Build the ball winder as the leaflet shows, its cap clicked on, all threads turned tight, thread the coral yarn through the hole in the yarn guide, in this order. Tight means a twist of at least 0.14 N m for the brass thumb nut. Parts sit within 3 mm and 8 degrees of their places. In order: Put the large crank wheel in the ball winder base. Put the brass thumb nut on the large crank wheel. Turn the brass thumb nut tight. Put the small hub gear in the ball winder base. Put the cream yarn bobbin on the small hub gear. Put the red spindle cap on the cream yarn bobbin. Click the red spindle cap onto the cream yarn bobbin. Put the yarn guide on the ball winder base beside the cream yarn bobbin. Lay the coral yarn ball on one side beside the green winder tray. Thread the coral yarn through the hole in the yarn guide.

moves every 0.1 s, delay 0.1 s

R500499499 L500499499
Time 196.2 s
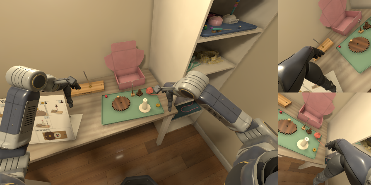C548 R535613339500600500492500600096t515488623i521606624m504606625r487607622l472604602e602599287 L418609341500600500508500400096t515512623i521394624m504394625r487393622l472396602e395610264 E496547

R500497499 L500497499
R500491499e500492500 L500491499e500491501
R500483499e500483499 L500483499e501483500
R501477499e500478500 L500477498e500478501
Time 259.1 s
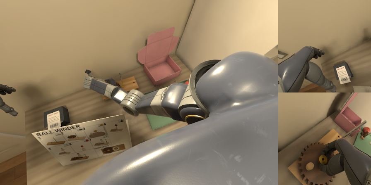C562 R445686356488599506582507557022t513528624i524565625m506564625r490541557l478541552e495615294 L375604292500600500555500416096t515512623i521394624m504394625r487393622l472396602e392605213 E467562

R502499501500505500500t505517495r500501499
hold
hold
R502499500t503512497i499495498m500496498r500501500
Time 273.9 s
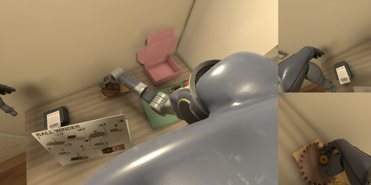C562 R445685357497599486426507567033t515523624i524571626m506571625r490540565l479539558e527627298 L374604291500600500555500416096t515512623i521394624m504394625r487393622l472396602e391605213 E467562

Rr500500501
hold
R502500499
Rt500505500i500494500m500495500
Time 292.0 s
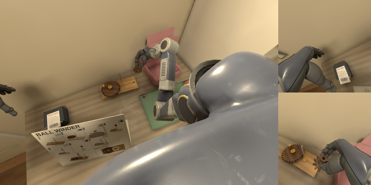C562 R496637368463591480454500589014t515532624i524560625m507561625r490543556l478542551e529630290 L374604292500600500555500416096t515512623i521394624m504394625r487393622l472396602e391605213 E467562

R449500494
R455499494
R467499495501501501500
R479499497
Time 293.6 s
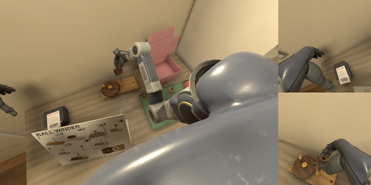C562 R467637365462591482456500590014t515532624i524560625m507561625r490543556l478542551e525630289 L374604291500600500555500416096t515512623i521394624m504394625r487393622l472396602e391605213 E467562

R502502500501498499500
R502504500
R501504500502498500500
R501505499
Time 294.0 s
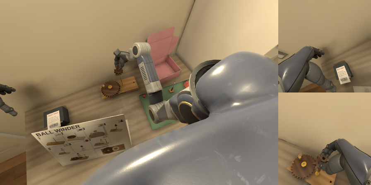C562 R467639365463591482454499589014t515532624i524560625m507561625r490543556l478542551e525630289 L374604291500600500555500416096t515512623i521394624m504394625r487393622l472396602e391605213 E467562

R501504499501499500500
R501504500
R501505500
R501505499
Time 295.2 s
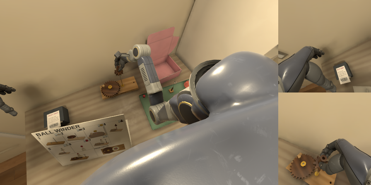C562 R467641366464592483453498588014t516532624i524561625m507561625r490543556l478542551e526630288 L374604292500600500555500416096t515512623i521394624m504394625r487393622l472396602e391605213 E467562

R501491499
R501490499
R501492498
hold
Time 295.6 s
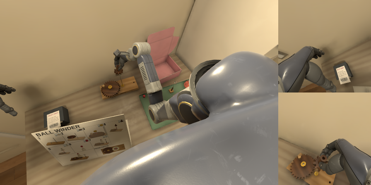C562 R467638365464592483453498588014t516532624i524561625m507561625r490543556l478542551e525630289 L374604291500600500555500416096t515512623i521394624m504394625r487393622l472396602e391605213 E467562

hold
hold
hold
R501500500501502499500
R501501500502504498500
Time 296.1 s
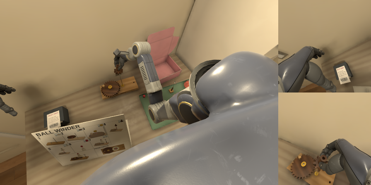C562 R467637365465592483453498588014t516532624i524561625m507561625r490543556l478542551e525630289 L374604291500600500555500416096t515512623i521394624m504394625r487393622l472396602e391605213 E467562

R501502499502505498500
R501502499502505498500
R500503499502504498500
R500503499502504498500
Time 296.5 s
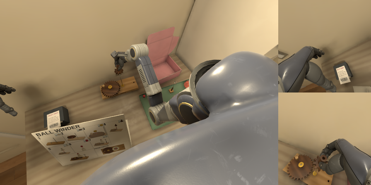C562 R467638365467594489460497591014t516532624i524561625m507561625r490543556l478542551e525630287 L374604292500600500555500416096t515512623i521394624m504394625r487393622l472396602e391605213 E467562

R501504500
R501505500
R501505499500501500500
R501504499
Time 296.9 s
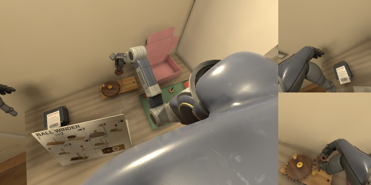C562 R467640365468594491463496593014t516532624i524561625m507561625r490543556l478542551e526631286 L374604292500600500555500416096t515512623i521394624m504394625r487393622l472396602e391605213 E467562

R501504499
R501504499
R501503500
Rt501517495m499492497
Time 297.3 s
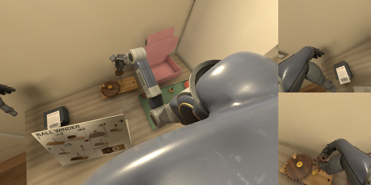C562 R467642365468594491463496593014t516532624i524561625m507561625r490543556l478542551e526631285 L374604292500600500555500416096t515512623i521394624m504394625r487393622l472396602e391605213 E467562

hold
R501499499
R501501499
R501510499
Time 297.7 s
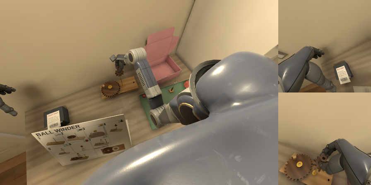C562 R467643365468594491463496593014t515532624i524560625m506561625r490543556l478542551e527631285 L374604292500600500555500416096t515512623i521394624m504394625r487393622l472396602e391605213 E467562

R501519499
R501524499
R502527500
R502528500
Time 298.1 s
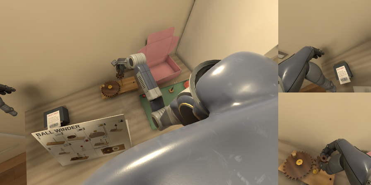C562 R467652365468594491463497593014t515532624i524560625m506561625r490543556l478542551e528632282 L374604292500600500555500416096t515512623i521394624m504394625r487393622l472396602e391605213 E467562

R501527499
R501527499
R501527499
R501527500
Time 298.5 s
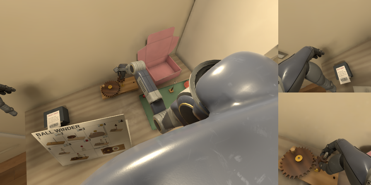C562 R467664365468594491463497593014t515532624i524560625m506561625r490543556l478542551e531632279 L374604292500600500555500416096t515512623i521394624m504394625r487393622l472396602e391605213 E467562

R501526500
R501522499
R501517499
R501509499
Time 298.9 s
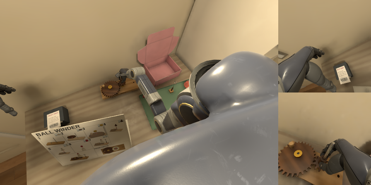C562 R467675365468594491463496593014t515532624i524560625m506561625r490543556l478542551e531633278 L374604292500600500555500416096t515512623i521394624m504394625r487393622l472396602e391605213 E467562

hold
hold
hold
R501500500
R501501500
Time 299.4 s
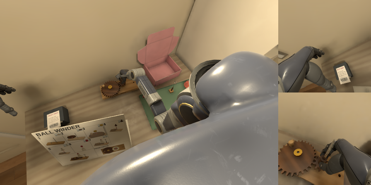C562 R467677365468594491463496593014t515532624i524560625m506561625r490543556l478542551e532633277 L374604292500600500555500416096t515512623i521394624m504394625r487393622l472396602e391605213 E467562

R501502500500501500500
R501503499500502500500
R501504499
R501505500
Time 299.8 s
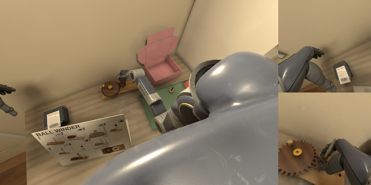C562 R467678365468594491465496594014t515532624i524560625m506561625r490543556l478542551e532633277 L374604292500600500555500416096t515512623i521394624m504394625r487393622l472396602e391605213 E467562

R501505500
R501504500
R501504499
R501504499
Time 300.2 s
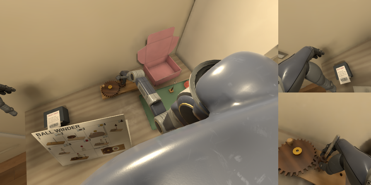C562 R467680365468594491465496594014t515532624i524560625m506561625r490543556l478542551e532633277 L374604292500600500555500416096t515512623i521394624m504394625r487393622l472396602e391605213 E467562

R501504499
R501503500
hold
hold
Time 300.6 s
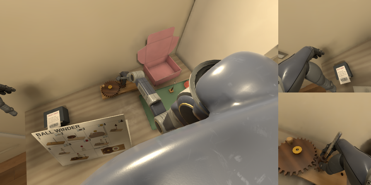C562 R467682365468594491465496594014t515532624i524560625m506561625r490543556l478542551e532633277 L374604292500600500555500416096t515512623i521394624m504394625r487393622l472396602e391605213 E467562

R501499499t502513496i498492497m500494497
R502498500t501504499i499497499m500498499
R507491501t500499500i500501500m500501500
R515482502t500498500i500502500m500502500
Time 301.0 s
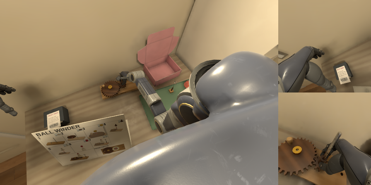C562 R468681365468594491465497593015t516531624i524562625m506561625r490543556l478542551e532633277 L374604292500600500555500416096t515512623i521394624m504394625r487393622l472396602e391605213 E467562

R530477502501501499500t499497500i500502500m500504500
R542475499500502498500t500495500i500502499m500505500
R549479491500504497500t500489500i500511500m500512500r500498504l500498504
R552484484500505496500t500490500i500511500m500511500l500499503
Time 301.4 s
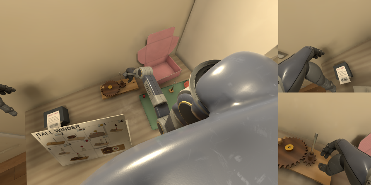C562 R482671366469595493467496594023t515527624i524565625m506565625r490543556l478542551e534633274 L374604291500600500555500416096t515512623i521394624m504394625r487393622l472396602e391605213 E467562

R553487481500505496500r500498507l501498506
R553487480500505496500
R553487480500505495500r500500504l500500503
R553488480500505495500r500500502l500500502
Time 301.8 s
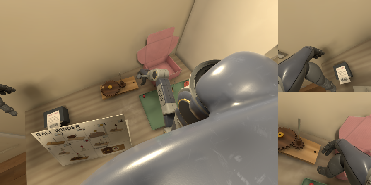C562 R505665358475597496475498597042t515519624i524575625m506575625r490540563l479539557e540633262 L374604292500600500555500416096t515512623i521394624m504394625r487393622l472396602e391605213 E467562

R554488480500506495500r500500502l500500502
R554489480500506495500r500500502
R554492480499505496500
R554496480499505496500
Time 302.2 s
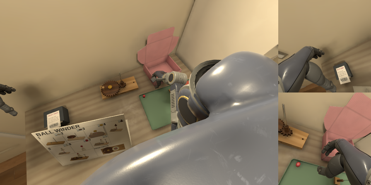C562 R530661349482598498484499599042t515518624i524575625m506575625r490541565l478539559e542630251 L374604292500600500555500416096t515512623i521394624m504394625r487393622l472396602e391605213 E467562

R554501480500506495500
R554505480500506495500
R554506480500505495500
R554507480500505495500
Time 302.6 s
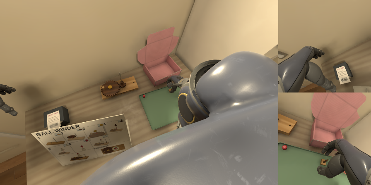C562 R554661340489599499492500600042t515518624i524575625m506575625r490541566l478539559e540629245 L374604292500600500555500416096t515512623i521394624m504394625r487393622l472396602e391605213 E467562

R554507480500506495500
R554506480500506495500
R551506481500505496500
R546506483500505496500
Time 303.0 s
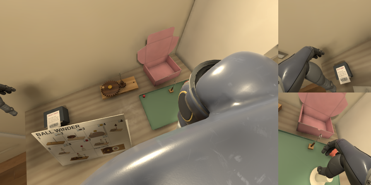C562 R578664331496600500501500600042t515518624i524575625m506575625r490541566l478539559e536629246 L374604292500600500555500416096t515512623i521394624m504394625r487393622l472396602e391605213 E467562

R536504487500504497500
R524503491500502498500
R512502495500501498500
hold
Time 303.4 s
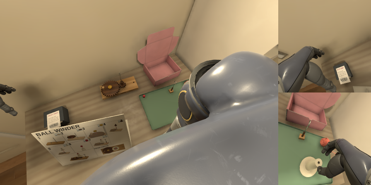C562 R592666326500600501505499600042t515518624i524575625m506575625r490541566l478539559e534632256 L374604292500600500555500416096t515512623i521394624m504394625r487393622l472396602e391605213 E467562

hold
hold
hold
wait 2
R500500500
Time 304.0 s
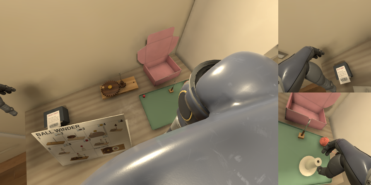C562 R592666326501600500506500600042t515518624i524575625m506575625r490541566l478539559e534632255 L374604292500600500555500416096t515512623i521394624m504394625r487393622l472396602e391605213 E467562

hold
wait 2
R501512498
R501524497500501501500
R501524498
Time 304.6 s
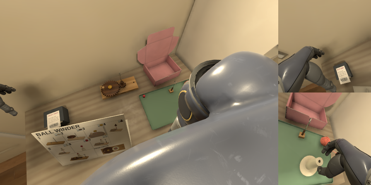C562 R592670326500600500506500600042t515518624i524575625m506575625r490541566l478539559e534631254 L374604292500600500555500416096t515512623i521394624m504394625r487393622l472396602e391605213 E467562

R501519499500500500500
R501510499
hold
hold
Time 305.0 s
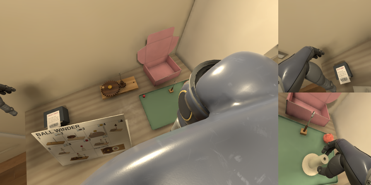C562 R592677326500600500506500600042t515518624i524575625m506575625r490541566l478539559e534631252 L374604292500600500555500416096t515512623i521394624m504394625r487393622l472396602e391605213 E467562

Rt500504500i500495500m500496500
Rt500505500m500495500
Rt500505500i500495500m500495500
Rt500504500i500495500m500495500
Rt500504500i500495500m500495500
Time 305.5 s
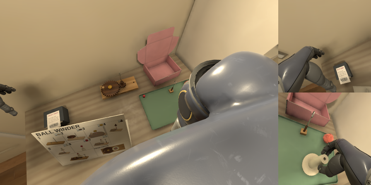C562 R592677326500600500506500600032t515523624i524570625m506570625r490541566l478539559e534631252 L374604292500600500555500416096t515512623i521394624m504394625r487393622l472396602e391605213 E467562

Rt500504500i500495500m500495500
Rt500504500i500494500m500495500
Rt500503499i499498499m500499499
Rt500510497i499495498m500496498r500500498l501500499
Rt501517495i498493497m500494497r500500497l501500497
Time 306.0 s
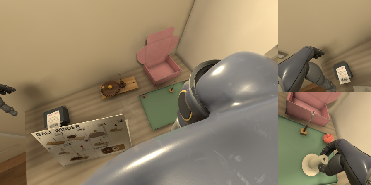C562 R592676326500600500506500600026t515525625i524566626m506566626r490541566l478539559e534631252 L374604292500600500555500416096t515512623i521394624m504394625r487393622l472396602e391605213 E467562

Rt501517495i499492498m500493497
Rt502517496i499491498m499492497r500500497
Rt502516496r500500497l501500498
Rl501501498
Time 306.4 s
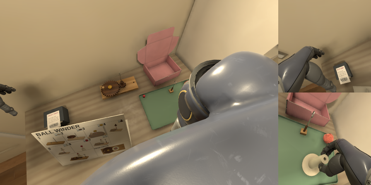C562 R592677326500600500506500600024t515527624i524566625m506566625r490541563l479539557e534631252 L374604292500600500555500416096t515512623i521394624m504394625r487393622l472396602e391605213 E467562

Rr500500497l500501498
R500498500l500500498
R498488501
R494478502500498500500r500501497l500501498
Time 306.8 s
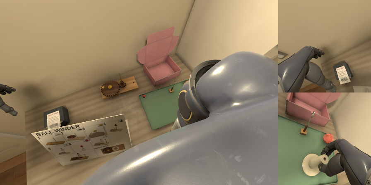C562 R592676326500600500506500600024t515527624i524566625m506566625r490541559l479540554e534631252 L374604292500600500555500416096t515512623i521394624m504394625r487393622l472396602e391605213 E467562

R478475506500495500500
R462476512500492500500
R454477514500490501500
R451478515500489501500r499501499l500501499
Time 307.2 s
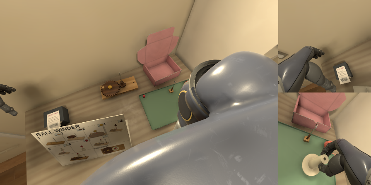C562 R582666329500600500499500600024t515527624i524566625m506566625r490541557l479541552e535629247 L374604292500600500555500416096t515512623i521394624m504394625r487393622l472396602e391605213 E467562

R451478515500490500500
R451478515500490500500
R451478515500489501500
R451478516500489501500
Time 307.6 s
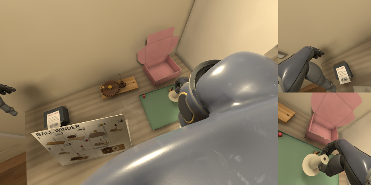C562 R560656336500600500483500599024t515527624i524566625m506566625r490542556l478542551e539628244 L374604292500600500555500416096t515512623i521394624m504394625r487393622l472396602e391605213 E467562

R451478515500490501500
R451478515500490500500
R451478515501489500500
R451478515501489501500
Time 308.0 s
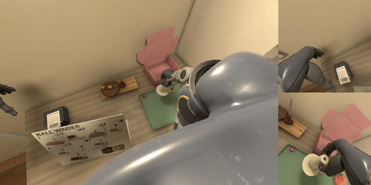C562 R537647343500600499467501594024t515527624i524566625m506566625r490542556l478542551e541631252 L374604292500600500555500416096t515512623i521394624m504394625r487393622l472396602e391605213 E467562

R452477515500490501500
R452477515500490500500
R451478515500489500500
R451478515500489501500
